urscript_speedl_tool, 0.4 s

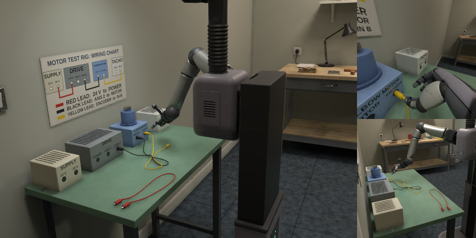R -145 563 1685, -70 67 23, 32 1 95, 14, tips 12 21 104, 13 58 105, 5 37 62, -9 34 56. Base. Camera 660, -1 30 95, 100 3 0

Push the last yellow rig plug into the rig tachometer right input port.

speedl(in_tool([-0.019, -0.037, -0.021, -0.40, 0.02, 0.35]), a=5)
rq_move(209)
set_thumb([0.000, 0.000, 0.000])
set_index([0.000, 0.000, 0.000])
set_middle([0.000, 0.000, 0.000])
set_ring([0.000, 0.000, 0.000])
set_base([0.000, 0.000, 0.000])
